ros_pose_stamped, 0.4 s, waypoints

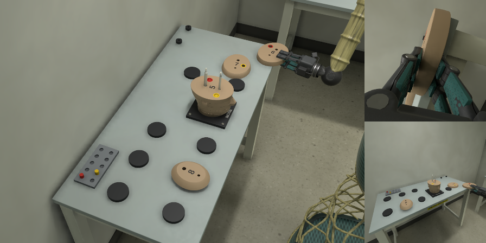R 504 -568 811, 97 -25 0, 0 0 -100, 22. Base. Camera 483 945 1932, 21 -65 -73, -95 -31 0
pose: {position: {x: 0.5043, y: -0.5681, z: 0.8110}, orientation: {x: -0.435, y: 0.558, z: -0.559, w: 0.433}}
gripper: {position: 0.0217}
base: {forward: 0.0000, left: 0.0000, turn_left: 0.000}

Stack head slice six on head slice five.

pose: {position: {x: 0.5056, y: -0.5686, z: 0.8345}, orientation: {x: -0.436, y: 0.558, z: -0.559, w: 0.432}}
gripper: {position: 0.0000}
